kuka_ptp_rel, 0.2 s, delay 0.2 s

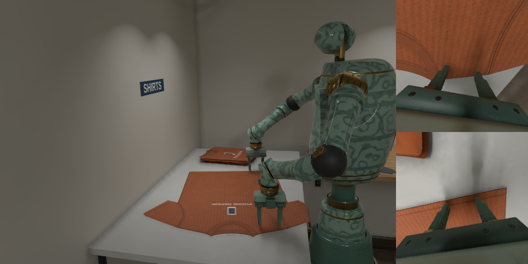R joints 55 54 -88 90 86 -73 -39, 408 -333 26, 0 0 -100, -98 -18 0, 60. L joints 24 59 -63 114 71 -86 -1, 295 288 28, 0 -1 -100, -98 -18 0, 61. Torso joints 429. Base. Camera 227 1394 623, 28 -94 -21, -96 -28 -5

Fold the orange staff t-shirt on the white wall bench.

R: PTP_REL {A1 -0.01, A2 -0.22, A3 0.01, A4 -0.32, A5 0.03, A6 0.04, A7 -0.12}
L: PTP_REL {A1 0.02, A2 -0.02, A3 0.01, A4 -0.05, A5 0.03, A6 0.00, A7 -0.04}
